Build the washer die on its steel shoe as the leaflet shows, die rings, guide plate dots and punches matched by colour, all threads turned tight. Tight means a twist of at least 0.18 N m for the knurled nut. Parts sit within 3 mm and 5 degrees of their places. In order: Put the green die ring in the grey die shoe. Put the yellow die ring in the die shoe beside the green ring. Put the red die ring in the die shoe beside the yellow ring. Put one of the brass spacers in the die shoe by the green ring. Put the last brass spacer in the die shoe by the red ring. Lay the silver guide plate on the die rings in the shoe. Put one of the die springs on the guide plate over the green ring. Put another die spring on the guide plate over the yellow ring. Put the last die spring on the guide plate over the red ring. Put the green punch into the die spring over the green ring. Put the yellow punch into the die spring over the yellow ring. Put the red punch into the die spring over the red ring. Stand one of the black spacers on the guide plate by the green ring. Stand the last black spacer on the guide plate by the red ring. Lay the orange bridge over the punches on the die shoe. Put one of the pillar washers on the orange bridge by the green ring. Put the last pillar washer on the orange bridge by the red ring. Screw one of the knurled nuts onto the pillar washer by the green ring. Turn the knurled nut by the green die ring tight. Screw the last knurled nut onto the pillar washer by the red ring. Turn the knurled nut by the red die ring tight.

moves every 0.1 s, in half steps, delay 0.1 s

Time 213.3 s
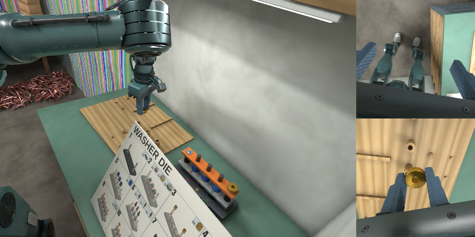C538 R483624409500600500454500411028e489530345 L330554423500600499594501533110e276512371

R542500467500464500500e497496473
R543500466500464500500e497494472
R543500464500464500500
R543500466499464498500
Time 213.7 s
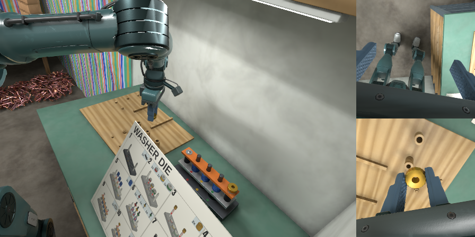C538 R491624402500600500476500403028e489528338 L330554423500600499594501533110e276512371

R543500466499464498500
R542500467500464500500
R542500467500464500500
R543500464498464501500
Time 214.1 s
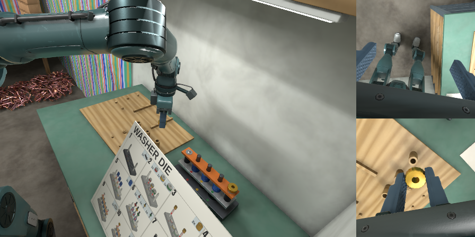C538 R500624395500600500503500400028e488527333 L330554423500600500594501533110e276512371

R543498466498464501500
R543500466500464500500e497514473
R543500466501462497500e497516473
R543500464499462498500e497512480
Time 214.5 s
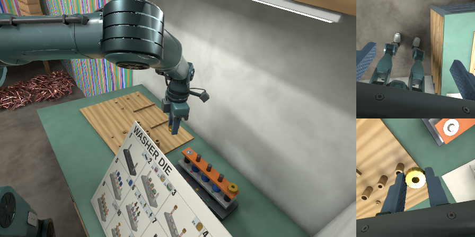C538 R511624386500600500533500406028e487529328 L330555423500600499594501533110e276512371

R543498464500464500500e497506484
R542500467500466500500e497508484
R542500469500472500500
R538500470500482500500
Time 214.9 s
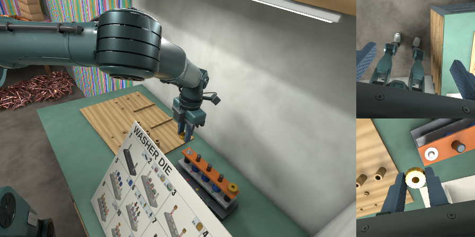C538 R519624380500600500555500416028e486531323 L330555423500600499594501533110e277512371

R521500482499490498500
R506500494
hold
hold
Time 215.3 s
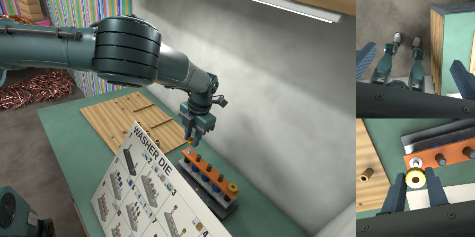C538 R526624375501600500565499424028e486532322 L330554423500600500594501533110e277512371

R500516500
R500534500
R501536502
R501530502
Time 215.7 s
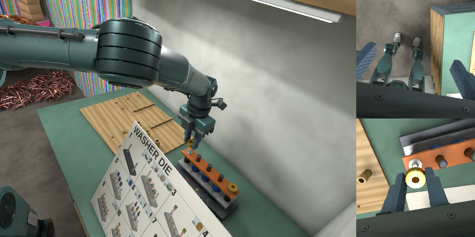C538 R526628375501600500565499424028e487534323 L330554423500600500594501533110e277512371

R500524500
R500518500
hold
R500502500
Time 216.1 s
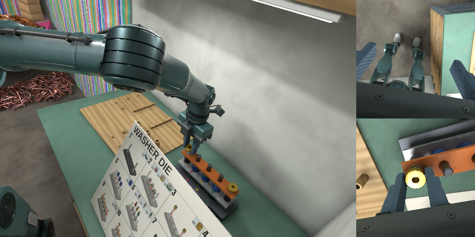C538 R526633375501600500565499424028e488536325 L330554423500600500594501533110e277512371

hold
hold
R500502500501546502500
R499504498501592502500e499492504
R499502498500608500500
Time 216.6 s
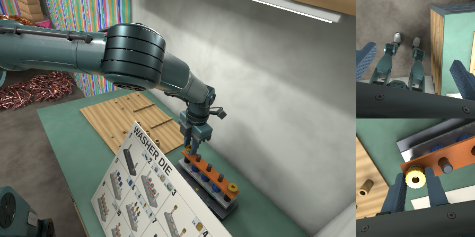C538 R526633375500600500545499411028e488536326 L330554423500600500594501533110e277512371

R499502498501610502500
R499502498501610502500e502490512
R499502498500610500500
R499502498500610500500
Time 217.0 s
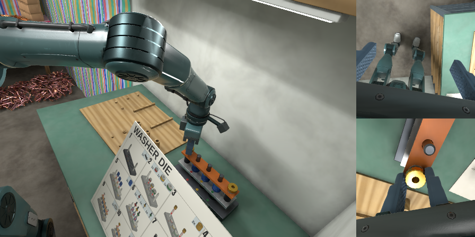C538 R526633375500600500466500406028e488533328 L330554423500600500594501533110e277512371

R499502498500610500500
R499502498500608500500e499484515
R497502499500608500500
R497502499500610500500
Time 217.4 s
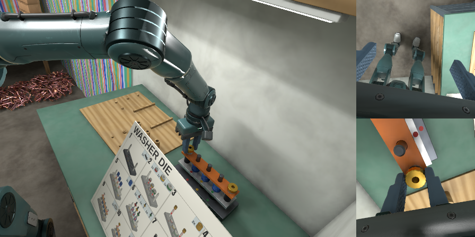C538 R526633375500600500408500461028e488529332 L330555423500600499594501533110e276512371

R497502499500610500500
R497502499500610500500e499486522
R497502499501610502500
R496502501501608502500
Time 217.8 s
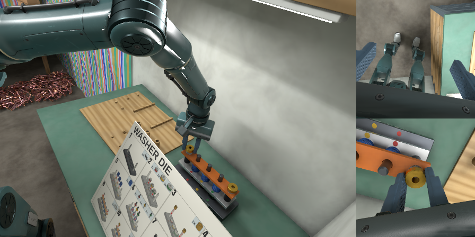C538 R526633375500600500405500532028e488525337 L330555423500600500594501533110e277512371

R496502501500608500500
R496502501501610502500
R496502501501610502500
R497502503501610502500e496490527
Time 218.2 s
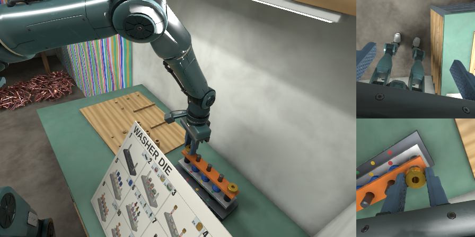C538 R526634375500600500468500595028e487522343 L330554423499600500594501533110e277512371

R497502503501610502500
R497502503501608502500
R498502505503608501500
R498502505503610501500
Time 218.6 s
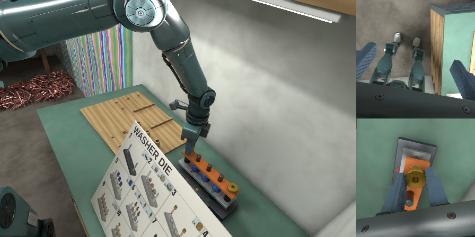C538 R526634374501600500548500588028e486519350 L330554423499600500594501533110e277512371

R498502505503610501500e496496527
R499502504503608501500
R499502504503608501500
R499502504500610500500
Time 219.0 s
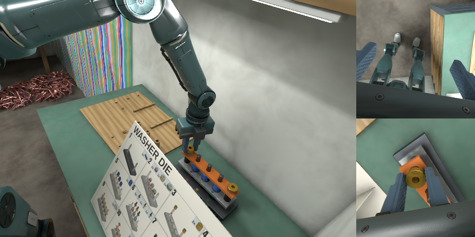C538 R526634374500600500597500525028e485518357 L330554423499600500594501533110e277512371

R499502504500602500500
R499502504503564501500
hold
hold
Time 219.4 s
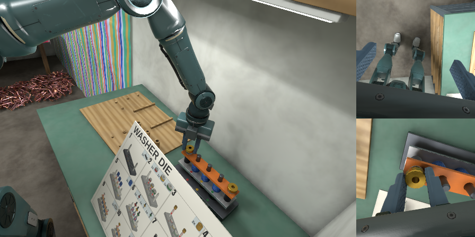C538 R526634374500600499595499467028e483518363 L330554423500600500594501533110e277512371

R499502504500500500510
R499502504500498500509
hold
hold
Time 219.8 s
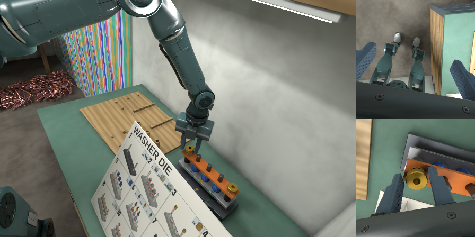C538 R526634375500600499594499466037e483518363 L330555423500600499594501533110e276512371

R500500500502492499500
R500500500502456499500e506500479
R500500500500418500500
R500498500500400500500
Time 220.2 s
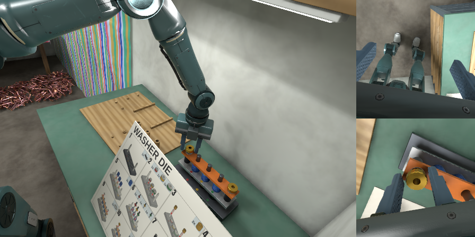C538 R526634375500600500599500488037e484518361 L330554423500600499594501533110e277512371

R502498499499396498500
R502500499499396498500e507506466
R499500498500396500500
R499500498500396500500
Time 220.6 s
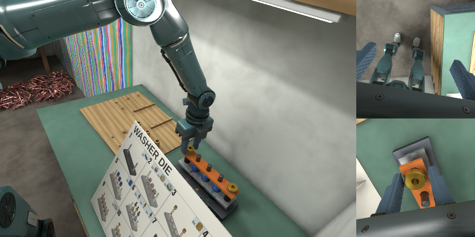C538 R526634375500600500579500562037e485518355 L330555423500600499594501533110e276512371

R499500498499396498500
R500500500499396498500
R500500500500396500500
R501500497500396500500e505514466
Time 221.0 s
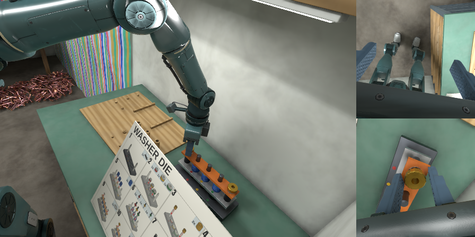C538 R526634375500600500512500599037e486520348 L330554423500600499594501533110e276512371

R501500497500396500500
R500500500499396498500
R500500500499396498500
R500500500500396500500e502516468
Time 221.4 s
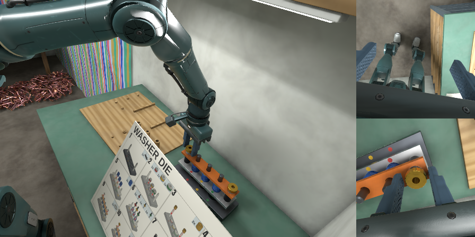C538 R526634375500600500438500578037e487523342 L330554423500600500594501533110e277512371

R499500498500396500500
R499500498500396500500
R500500500500396500500
R500500500500396500500
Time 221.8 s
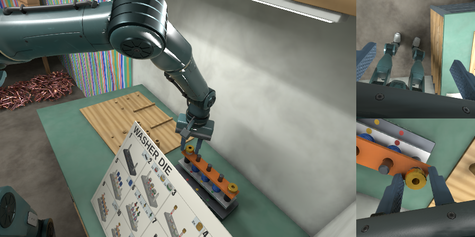C538 R526634374500600500401500512037e488526336 L330554423500600500594501533110e277512371

R501500497500396500500e500518475
R499500498500396500500
R500502500500396500500
R500502500499396498500e500518481
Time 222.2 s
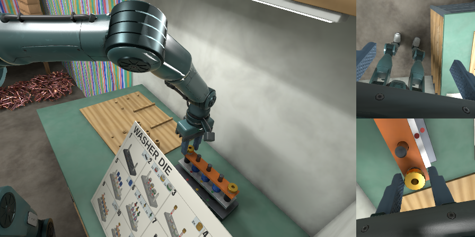C538 R526634374499600500422500438037e488530331 L330554423500600500594501533110e276512371

R502500499499396498500
R500500500500396500500
R500500500500402500500
R500500500500438500500
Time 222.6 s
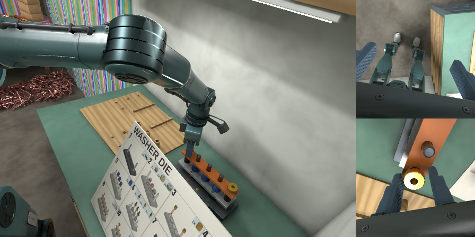C538 R526634374500600500488500401037e488533328 L330554423500600500594501533110e276512371

hold
hold
R500500500500500500483
hold
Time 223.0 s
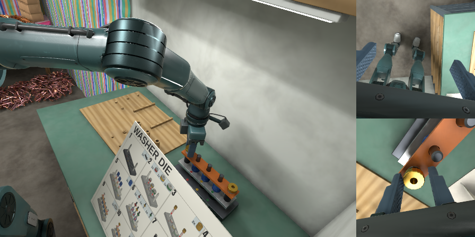C538 R526634374500600500506500400037e488534327 L330554423500600500594501533110e276512371

hold
hold
R501500496500508500500
R501500496498548501500e501500502
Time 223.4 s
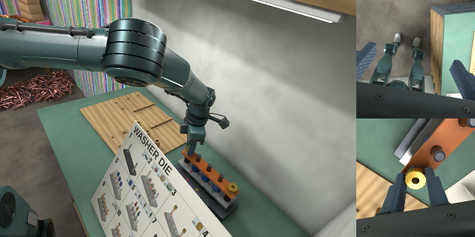C538 R526634375500600500506500400028e488534327 L330555423500600499594501533110e276512371

R501500496498590501500
R501500496500608500500
R501500496498610501500
R501500496499612503500
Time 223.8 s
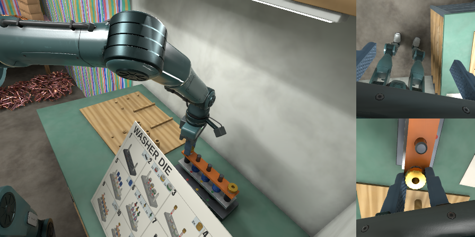C538 R526634375500600500445500416028e488533329 L330555423500600499594501533110e276512371

R501500496500614500500e499482515
R501500496498614501500
R501500496499612503500
R501500496498612501500
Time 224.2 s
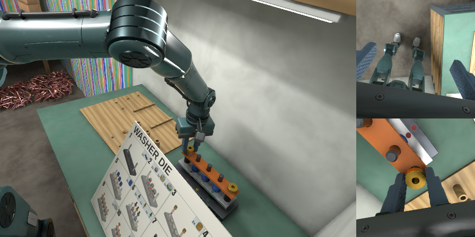C538 R526634375500600501401500485028e488529333 L330555423500600499594501533110e276512371

R501498496498612501500e498484520
R499498496501612502500
R499498496501612502500
R499498496499612503500
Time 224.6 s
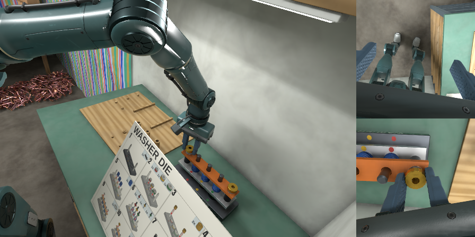C538 R526634375500600501422500563028e488525338 L330555423499600499594501533110e277512371

R499498496499612503500
R499498496501614502500
R499498498500614500500
R499498498500612500500e497490528
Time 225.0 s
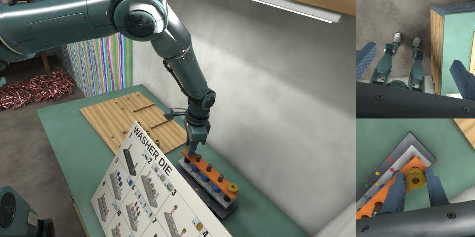C538 R526634375500600501484499599028e487522345 L330554423499600499594501533110e277512371

R499498498501612502500
R499498498501612502500
R499498498500612500500
R499498498498612501500
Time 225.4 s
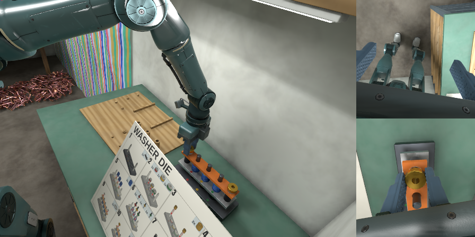C538 R526634374500600501562499578028e486519351 L330554423499600500594501533110e277512371

R499498498499610503500
R499498498501610502500e494496527
R499500498501610502500
R499500498499610503500
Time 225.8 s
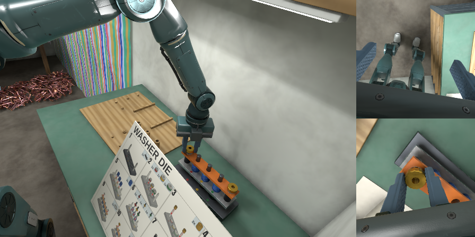C538 R526634374501600500600499496028e485518358 L330554423499600500594501533110e276512371

R500500500499610503500
R500500500501612502500e493500523
R500500500500604500500
R500500500501564502500
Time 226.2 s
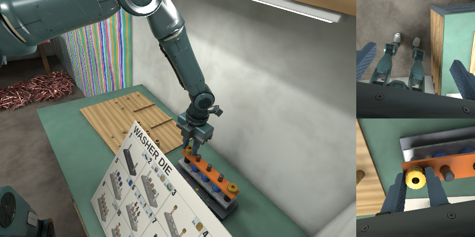C538 R526634374500600500564499423028e483518365 L330555423499600500594501533110e276512371

R500500500501522502500
hold
R500500500500500500500
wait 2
R500500500500500500510
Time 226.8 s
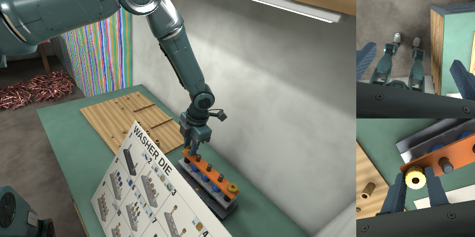C538 R526634374500600499549500413028e483518367 L330554423500600500594501533110e276512371

R500500500500500500508
hold
hold
R500500500500492500500
